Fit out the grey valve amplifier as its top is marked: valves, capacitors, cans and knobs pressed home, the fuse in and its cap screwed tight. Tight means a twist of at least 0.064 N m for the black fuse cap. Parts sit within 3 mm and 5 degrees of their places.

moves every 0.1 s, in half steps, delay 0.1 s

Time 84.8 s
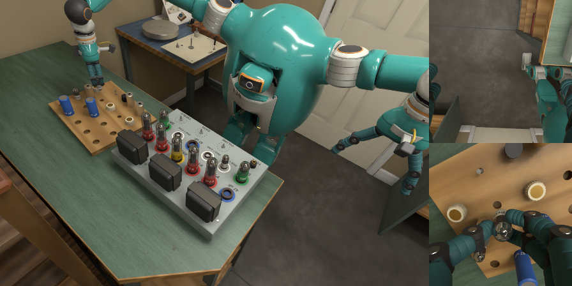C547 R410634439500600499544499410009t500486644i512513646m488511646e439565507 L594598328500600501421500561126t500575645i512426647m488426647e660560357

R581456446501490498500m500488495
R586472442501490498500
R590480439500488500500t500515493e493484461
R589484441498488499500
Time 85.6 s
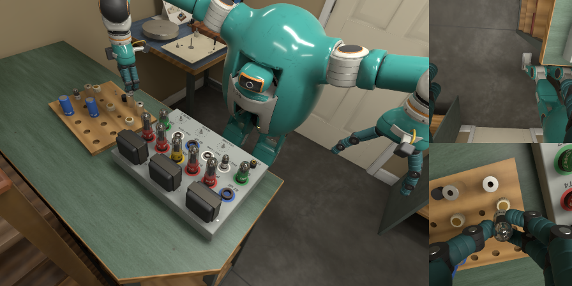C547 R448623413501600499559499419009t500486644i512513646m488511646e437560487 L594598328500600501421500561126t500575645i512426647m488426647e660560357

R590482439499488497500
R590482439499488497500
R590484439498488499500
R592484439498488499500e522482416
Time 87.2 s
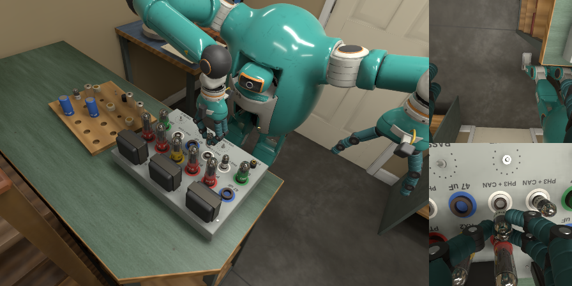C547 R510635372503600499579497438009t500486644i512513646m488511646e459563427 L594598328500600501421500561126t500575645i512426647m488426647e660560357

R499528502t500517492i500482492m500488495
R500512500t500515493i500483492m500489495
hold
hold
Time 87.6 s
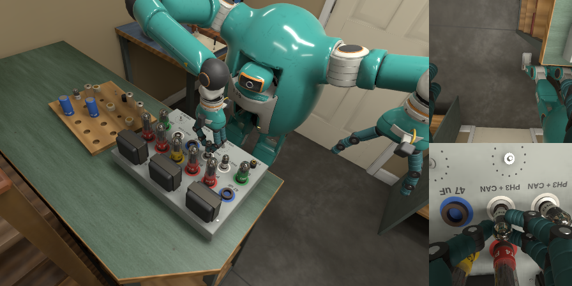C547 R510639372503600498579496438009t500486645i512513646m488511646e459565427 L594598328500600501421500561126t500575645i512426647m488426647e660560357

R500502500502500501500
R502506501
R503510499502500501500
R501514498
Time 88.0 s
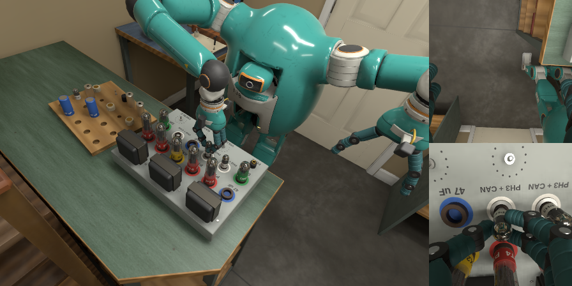C547 R510640372503600499579497438009t500486645i512513646m488511646e460566426 L594598328500600501421500561126t500575645i512426647m488426647e660560357

R500516500
R500520500t500517492m500489495
R500524500t500520491i500481492m500487495
R500526500t500522489i500480491m500486494
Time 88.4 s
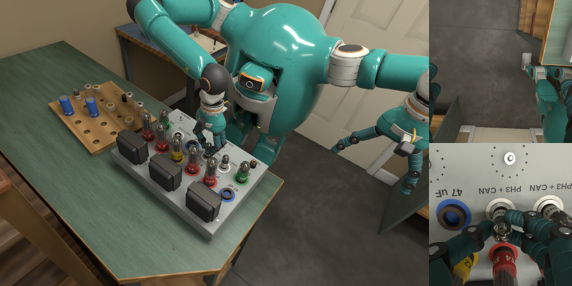C547 R510642372502600499579497438008t500486644i512512646m488510645e460567426 L594598328500600501421500561126t500575645i512426647m488426647e660560357

R500524500t500523488i500479490m500485493
R499518502i500480491m500484492
R500508500
R500500500
R500498500
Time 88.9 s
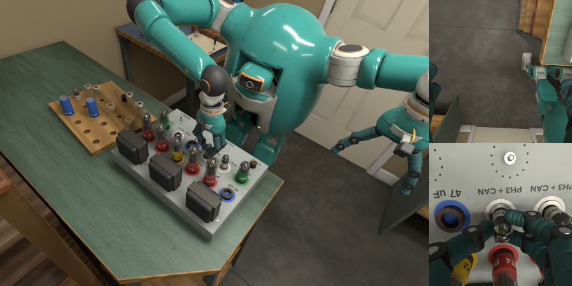C547 R510643372503600499579497438008t500486644i512512646m488510645e460568426 L594598328500600501421500561126t500575645i512426647m488426647e660560357

hold
R500498500500500500500
Rt500518492i500484494m500488495
Rt500512495i500489496m500492497
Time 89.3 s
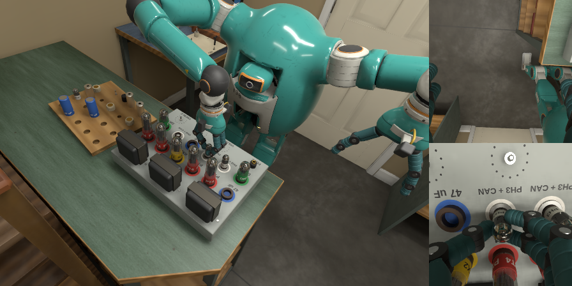C547 R510642372503600499579498438009t500486644i512513646m488510646e459567426 L594598328500600501421500561126t500575645i512426647m488426647e660560357

Rt500504499i500496499m500497499
R500498500t500499500i500501500m500500499
Rt500498500i500502500m500502500
Rt500497499i500503499m500503499
R500494500t500497499i500504499m500504499
R499486502t500489500i500512499m500514500
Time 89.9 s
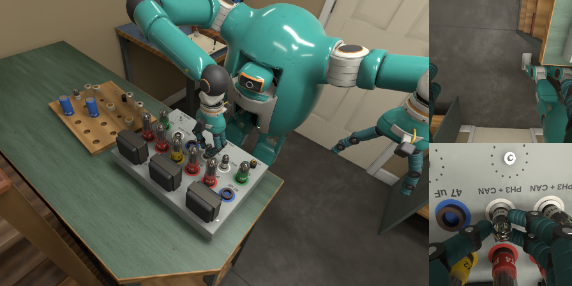C547 R510642372503600499579498438016t500482644i512516646m488514645e460567426 L594598328500600501421500561126t500575645i512426647m488426647e660560357

R499470502t500491501i500511500m500514501
R500450500i500508501m500510501e502468508
R497424501t500497501m500504501e504456512
R492408505e502452520
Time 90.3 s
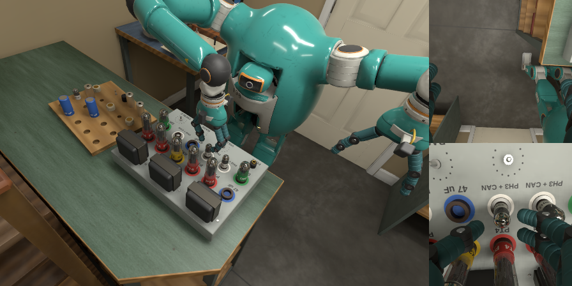C547 R509631372503600499579498438036t500473645i512526646m488526646e460561428 L594598328500600501421500561126t500575645i512426647m488426647e660560357

R472412516500502500500
R447436531
R422464542502504501500
R408486550502506501500
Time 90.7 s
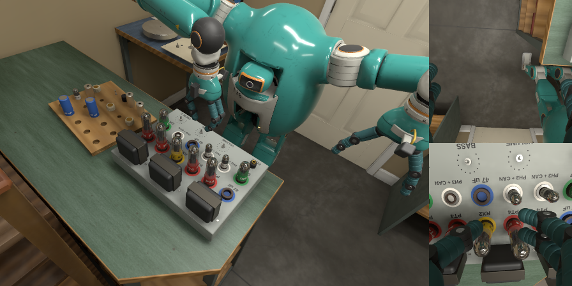C547 R499616377502600499577498437037t500473645i512527647m488527647e454555438 L595598328500600501421499561126t500575645i512426647m488426647e660560357

R404502552502506501500e447502580
R404508552500506500500e454504582
R405512553500506500500e458508582
R404512552502506501500
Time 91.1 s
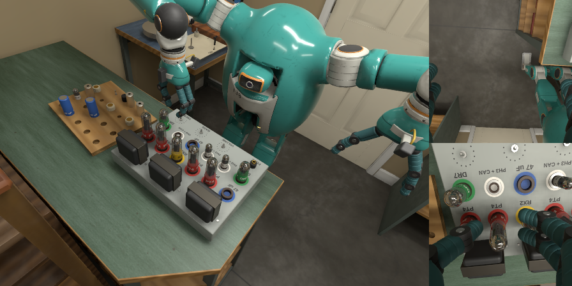C547 R478618389502600499574498433037t500473645i512527647m488527647e443556456 L594598328500600501421499561126t500575645i512426647m488426647e660560357

R404512552502506501500
R404510552
R403512554502506501500
R404512552502506501500e488506574
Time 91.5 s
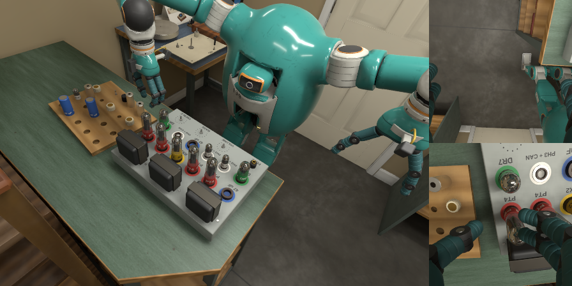C547 R458620401502600500572498430037t500473645i512527647m488527647e437560472 L594598328500600501421499561126t500575645i512426647m488426647e660560357

R404512552499506502500
R405510550499506502500
R404512552502506501500
R405510550502506501500
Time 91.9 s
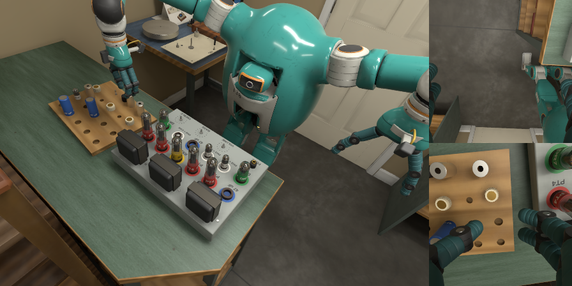C547 R437623412502600500569499427037t500473645i512527647m488527647e436562486 L594598328500600501421500561126t500575645i512426647m488426647e660560357

R404512552501506503500
R403512554499506502500e502504539
R404510552499506502500
R405510550499506502500
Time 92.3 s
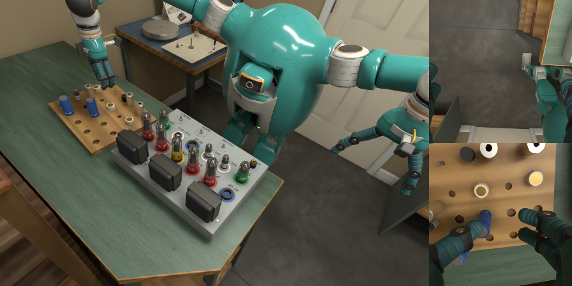C547 R416625423501600499565499424037t500473645i512527647m488527647e436563495 L594598328500600501421500561126t500575645i512426647m488426647e660560357

R404512552502506501500
R404514552502506501500
R405522550
R410532546499504502500
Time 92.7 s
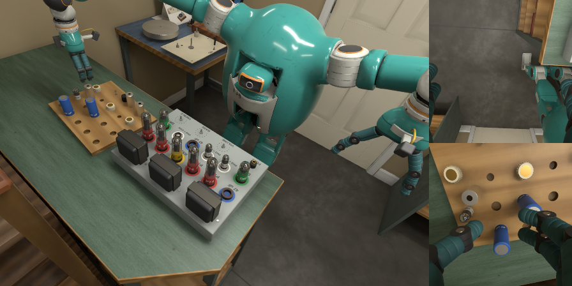C547 R395628435501600500562499422037t500473645i512527647m488527647e436566497 L594598328500600501421500561126t500575645i512426647m488426647e660560357

R425552539499506502500e493520489
R442568531e494522487
R466568517501502503500e494522490
R489558507
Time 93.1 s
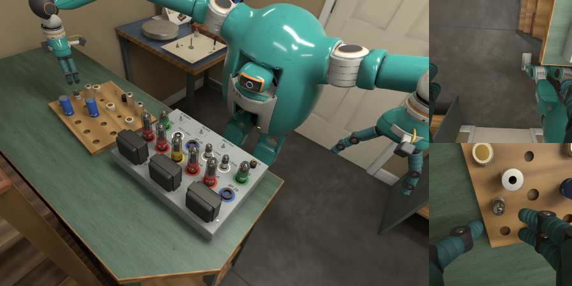C547 R383641442500600500560499420037t500473645i512527647m488527647e434571494 L594598328500600501421500561126t500575645i512426647m488426647e660560357

R500532500
hold
hold
hold
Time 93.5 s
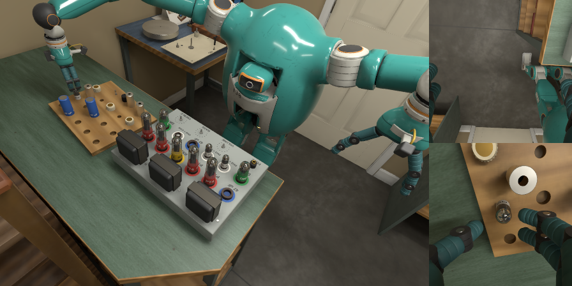C547 R383645442500600500560500420037t500473645i512527647m488527647e434573494 L594598328500600501421500561126t500575645i512426647m488426647e660560357

R500514500t500504500i500496500m500496500
R502528501t500505500i500495500m500495500
R503532499i500495500m500495500
R503528499t500505500i500495500m500495500
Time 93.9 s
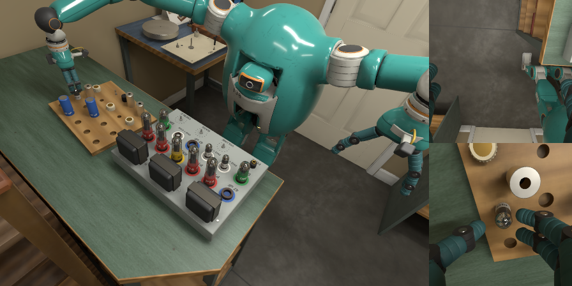C547 R383650442500600500560500420029t500477645i512523647m488523646e434574494 L594598328500600501421500561126t500575645i512426647m488426647e660560357

R500522500t500505500i500495500m500495500
R500516500t500505500i500495500m500495500
R500508500t500505500i500495500m500495500
Rt500505500i500495500m500495500
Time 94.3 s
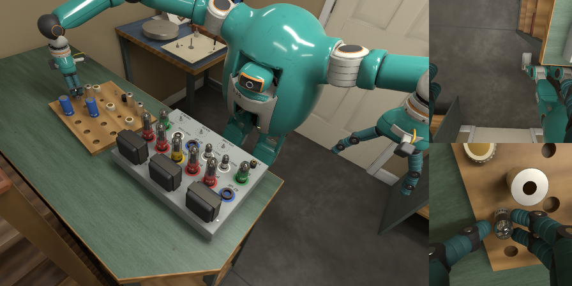C547 R383653442500600500560500420018t500482645i512517647m488517647e434576493 L594598328500600501421500561126t500575645i512426647m488426647e660560357

Rt500505500i500495500m500495500
Rt500502500i500499500m500495500
Rt500499500m500495500
Rt500506498i500494498m500496499
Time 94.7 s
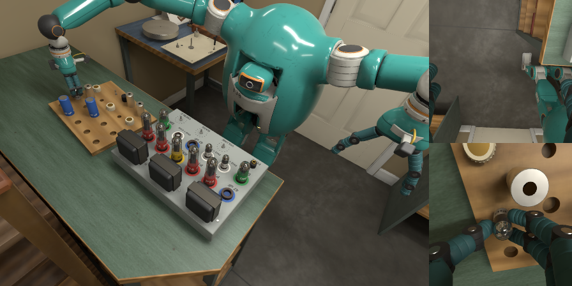C547 R383653442500600500560500420013t500484646i512516647m488513647e434576493 L594598328500600501421500561126t500575645i512426647m488426647e660560357

Rt500516493i500487495m500490495
Rt500521491i500484494m500488494
R500496500t500519491
R500476500i500484493m500489495
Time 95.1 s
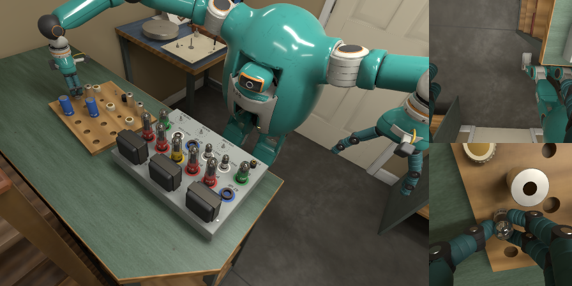C547 R383653442500600500560500420009t500487645i512515647m488511646e434576493 L594598328500600501421500561126t500575645i512426647m488426647e660560357

R503450499i500483493
R516424493500502500500
R533412484
R557422471500504500500e510464515
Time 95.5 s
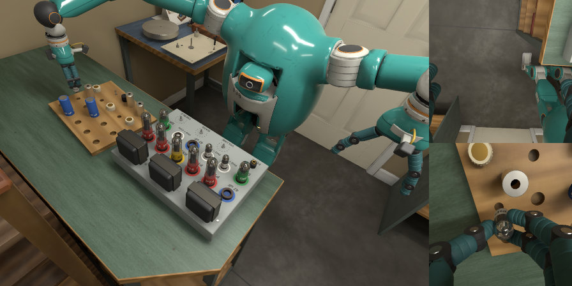C547 R386638440500600500559500420009t500487645i512515647m488511646e435570496 L594598328500600501421500561126t500575645i512426647m488426647e660560357

R579444461500508500500e509468512
R594464456499510497500e509474512
R598476453499508497500
R601484451499508497500t500520490i500481492m500487494
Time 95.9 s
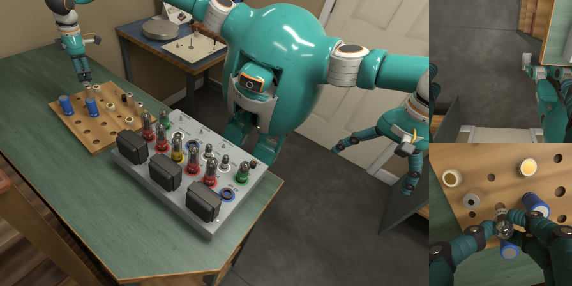C547 R405630431500600499555499416009t500487645i512515647m488511646e437565498 L594598328500600501421500561126t500575645i512426647m488426647e660560357

R600482450498510499500
R600484453498510499500t500522488i500479491m500485493
R600484453498508499500t500524487i500477490m500483492
R600484450499508497500
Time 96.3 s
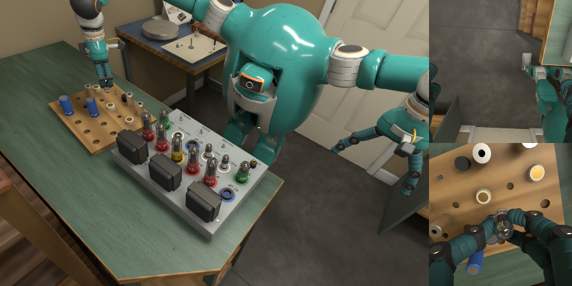C547 R427626420500600498549498413008t500488645i512515647m488511646e437563495 L594598328500600501421500561126t500575645i512426647m488426647e660560357

R599484452501510498500e499486455
R600484450498510499500e502480450
R601484451498510499500e503482444
R600486453499508497500e504486439
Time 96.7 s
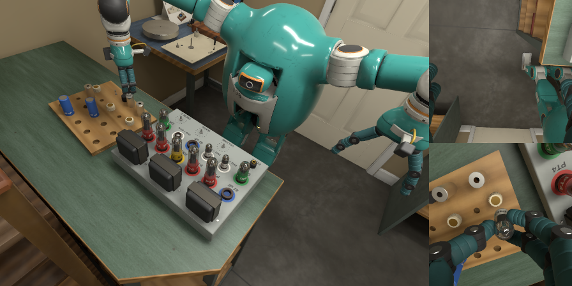C547 R449623409500600497543498410008t500488645i512514647m488511646e437560484 L594598328500600501421500561126t500575645i512426647m488426647e660560357

R599484452498508499500e508486432
R600486450498510499500e512486426
R600488450498510499500e518482422
R595506454499508497500e520492419
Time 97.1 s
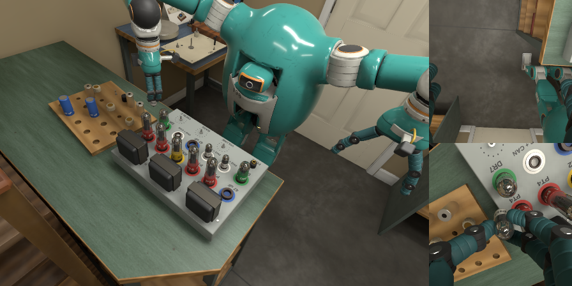C547 R470619399500600496536497407008t500488645i512514647m488511646e439556468 L594598328500600501421500561126t500575645i512426647m488426647e660560357

R586528458498508499500e520500423
R560558470498506499500e513516440
R534576483
R513574494
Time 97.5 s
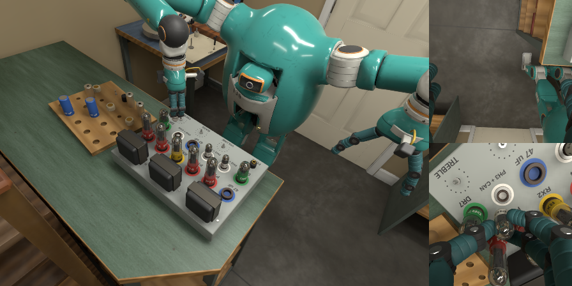C547 R484630392500600496533496406008t500488645i512514647m488511646e442559455 L595598328500600501421500561126t500575645i512426647m488426647e660560357

R504558498
R500532500
hold
hold
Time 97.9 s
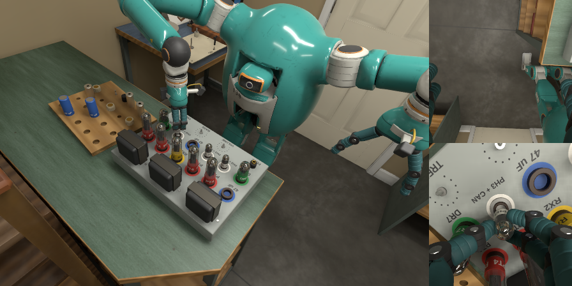C547 R484638392501600496533496406008t500488645i512514647m488511646e442563453 L594598328500600501421500561126t500575645i512426647m488426647e660560357

R500500500
hold
R500502500
R502506501499500497500
R503512502
R502514501
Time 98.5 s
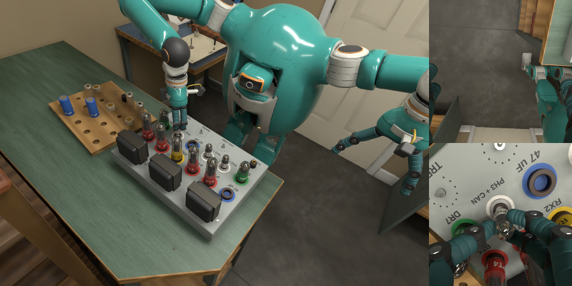C547 R485639392502600495533495406008t500488645i512514647m488511646e441564453 L594598328500600501421500561126t500575645i512426647m488426647e660560357

R500514500
R500516500
R500522500
R499528502t500523488i500476489m500484493
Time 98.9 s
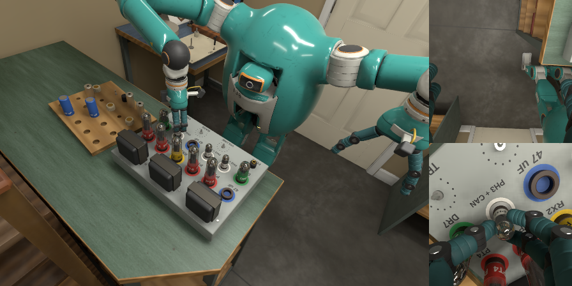C547 R485641392502600495533495406007t500488644i512515647m488511645e441565453 L595598328500600501421500561126t500575645i512426647m488426647e660560357

R499528502
Rt500524487i500479491m500483492
R500516500
R500504500
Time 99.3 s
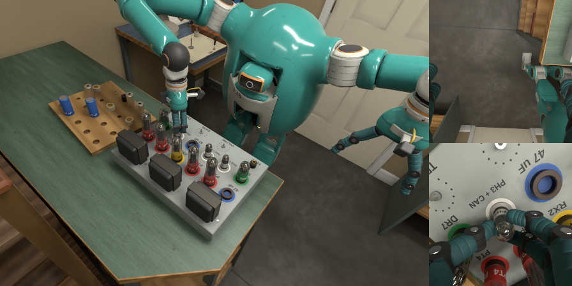C547 R484642392502600495533494406007t500488644i512514646m488510645e441566453 L595598328500600501421500561126t500575645i512426647m488426647e660560357

R500500500
hold
hold
hold
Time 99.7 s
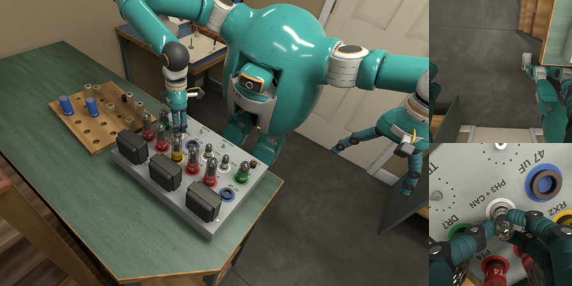C547 R484642392502600495533495406007t500488644i512515647m488510645e441566453 L594598328500600501421500561126t500575645i512426647m488426647e660560357

hold
R500500500t500512495i500489496m500491497
Rt500501500i500499500m500499500
Rt500499500i500501500m500501500
R500500500t500498500i500502500m500502500
R500496500t500497499i500503499m500503499
R500488500t500492500i500507500m500510500
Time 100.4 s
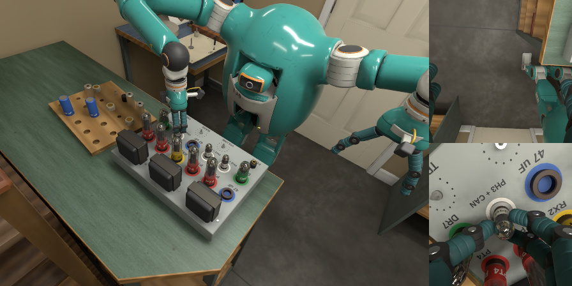C547 R484642392502600495533495406014t500485645i512518647m488513646e441566453 L594598328500600501421500561126t500575645i512426647m488426647e660560357

R502470501t500482500i500517499m500521500e504478505
R500452500t500483501i500515500m500520500e507470509
R497430501i500510500m500513501e508464514
R491414504m500505500
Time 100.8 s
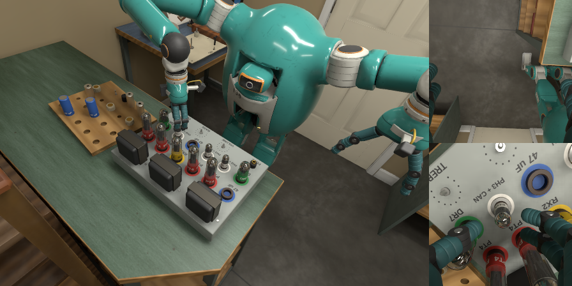C547 R484631392502600495533495406048t500468645i512532647m488533646e442560455 L595598328500600501421500561126t500575645i512426647m488426647e660560357

R470424512502494501500t500498500
R445442518502488501500
R423468524502484501500t500499500
R407490531502482501500
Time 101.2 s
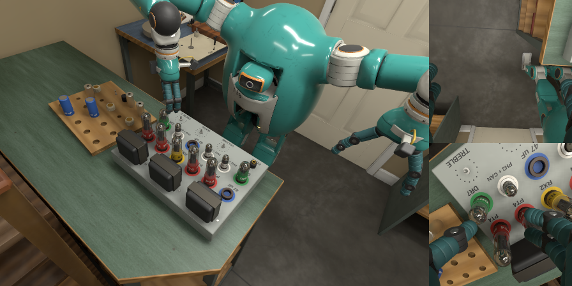C547 R474619396501600496540496408050t500466645i512533647m488534646e440556465 L595598328500600501421499561126t500575645i512426647m488426647e660560357

R402506535502480501500
R403512533502480501500e487512557
R404516531502480501500e491510550
R404516531501478503500e492514544
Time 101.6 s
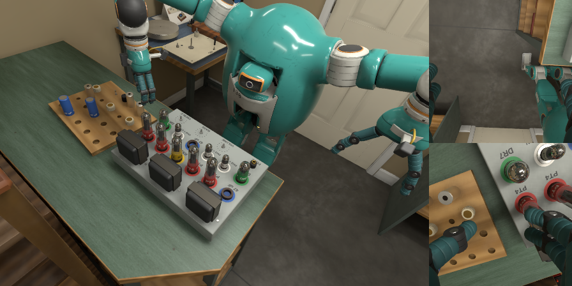C547 R453621403502600497553497415051t500466645i512533647m488534646e437559477 L594598328500600501421499561126t500575645i512426647m488426647e660560357

R401516534501478503500e493516543
R401516534501480503500e495514539
R403516533502480501500e496514530
R404516531502480501500e497514521
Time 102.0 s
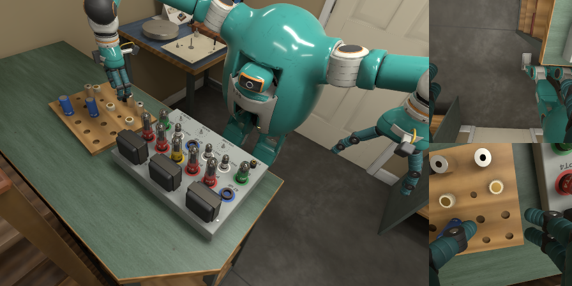C547 R432624411501600498565498424051t500466645i512533647m488534646e436563486 L594598328500600501421500561126t500575645i512426647m488426647e660560357

R403520533502480501500e497514517
R407524531501480503500e497514512
R417540530501482503500e495518504
R429550525501484503500
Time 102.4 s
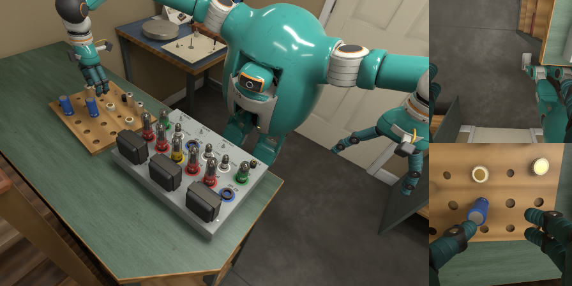C547 R412630418501600499575499434051t500466645i512533647m488534646e435566488 L594598328500600501421500561126t500575645i512426647m488426647e660560357

R454552515501490503500
R478546506502494501500
R493526500
R498508499
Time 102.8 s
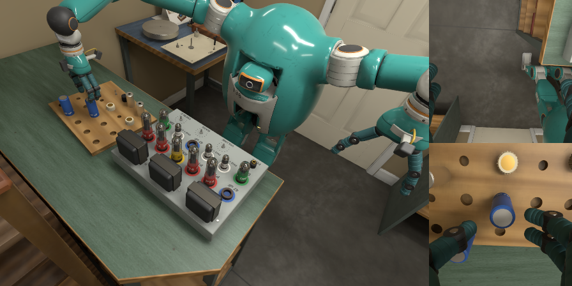C547 R405639420500600501579500439051t500466645i512533647m488534646e434570487 L594598328500600501421500561126t500575645i512426647m488426647e660560357

hold
hold
R503514499t500505500i500495500m500495500
R504526500
R504530500t500505500i500495500
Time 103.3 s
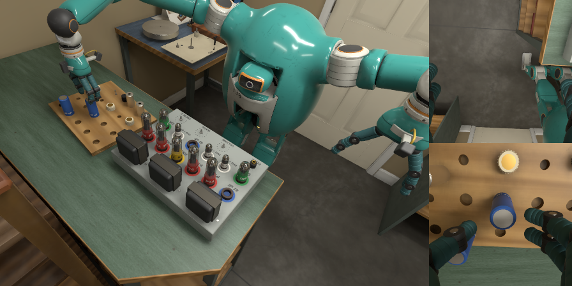C547 R405641420500600500579500439047t500468645i512531647m488532646e434571487 L594598328500600501421500561126t500575645i512426647m488426647e660560357

R500526500t500505500i500494500m500495500
R500520500t500505500i500495500m500495500
R500516500t500505500i500494500
Rt500505500i500494500m500495500
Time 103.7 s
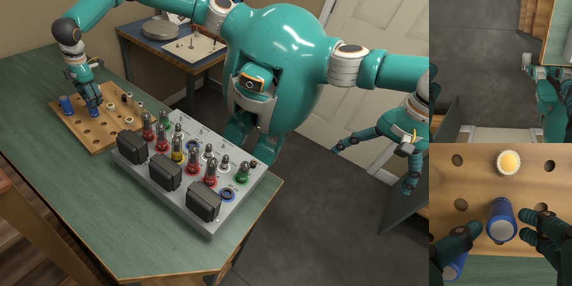C547 R406646420500600500579500439035t500474645i512525647m488526646e433573487 L594598328500600501421500561126t500575645i512426647m488426647e660560357

Rt500505500i500494500m500495500
Rt500505500i500494500
Rt500499500i500499500m500496500
Rt500499500m500496500
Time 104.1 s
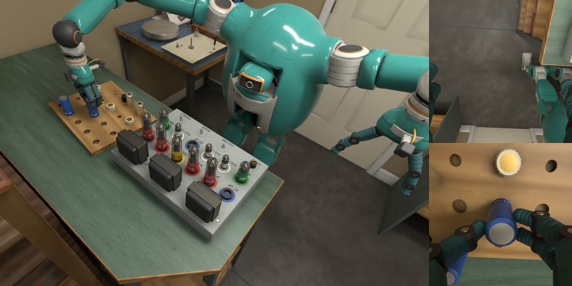C547 R406647420500600500579500439026t500478646i512521647m488521646e433573487 L594598328500600501421500561126t500575645i512426647m488426647e660560357

Rm500496500
Rm500495500
Rt500507498i500494498m500497499
R500496500t500516495i500487496m500491497
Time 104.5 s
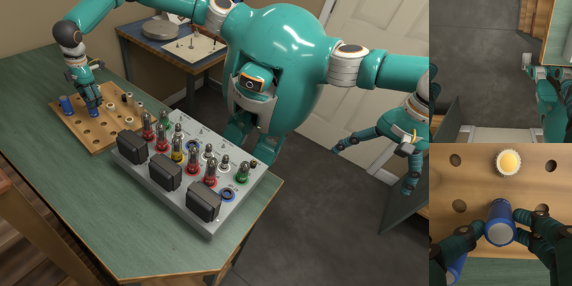C547 R406646420500600500579500439027t500476646i512521647m488518647e433573487 L594598328500600501421500561126t500575645i512426647m488426647e660560357

R500476500t500522491i500483494m500486494
R500450500
R500422500t500520492i500483494m500485494
R500402500t500521492i500482494m500484494e509462505
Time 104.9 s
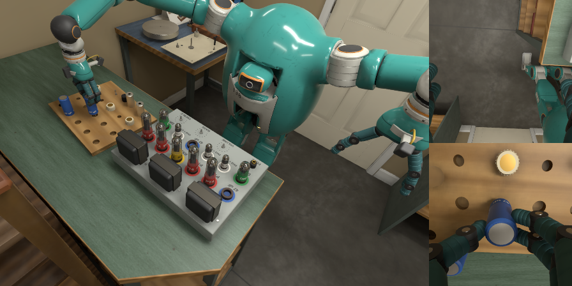C547 R406639420500600500579500439023t500479645i512519647m488518646e434570488 L594598328500600501421500561126t500575645i512426647m488426647e660560357

R500392500t500523490i500479492m500482493e510458499
R505392499500500500500t500526488i500477491m500479492
R523400486500498500500t500527487i500477490m500479491
R543420470501494498500m500479491
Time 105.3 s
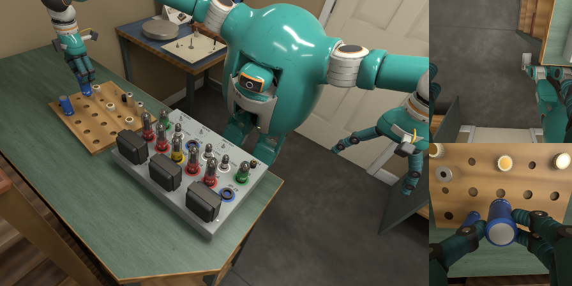C547 R407617419500600500579500438022t500479645i512519647m488518646e436562487 L594598328500600501421500561126t500575645i512426647m488426647e660560357

R565444453500490500500
R580466443500488500500
R590484439500488500500e507482457
R591492438501488498500
